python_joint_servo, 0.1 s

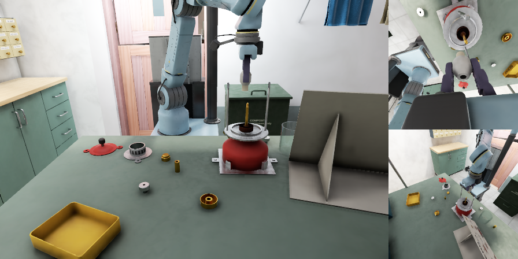R joints -40 16 -6 86 -26 93 -80, 444 279 264, 1 0 -100, 100 -6 1, 30. Torso joints 391. Base. Camera 1184 180 405, -92 -7 -39, -6 100 -3
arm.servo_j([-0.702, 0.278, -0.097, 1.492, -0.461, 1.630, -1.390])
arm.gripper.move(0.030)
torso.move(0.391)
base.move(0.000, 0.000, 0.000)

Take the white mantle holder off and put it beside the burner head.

arm.servo_j([-0.724, 0.188, -0.117, 1.649, -0.426, 1.539, -1.191])
arm.gripper.move(0.026)
